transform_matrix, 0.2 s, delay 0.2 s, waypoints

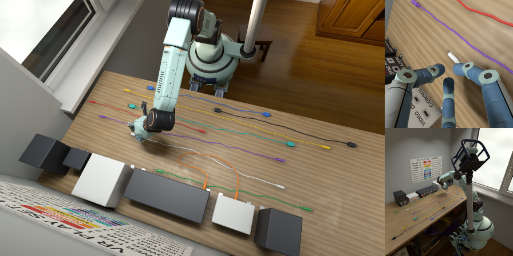R 545 -160 855, 1 -63 -78, -2 78 -63, 15, tips 0 -15 146, 14 8 147, -14 8 147. Base. Camera 789 225 1649, -38 -18 -91, -31 95 -6
matrix: -1.000 -0.017 0.008 0.545 -0.018 0.778 -0.628 -0.160 0.004 -0.628 -0.778 0.855; gripper: 0.015; thumb: 0.000 -0.015 0.146; index: 0.014 0.008 0.147; middle: -0.014 0.008 0.147
base: 0.000 0.000 0.000

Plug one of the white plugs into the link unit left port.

matrix: -0.996 -0.072 0.054 0.540 -0.090 0.779 -0.621 -0.120 0.003 -0.623 -0.782 0.828; gripper: 0.016
base: 0.000 0.000 -0.001
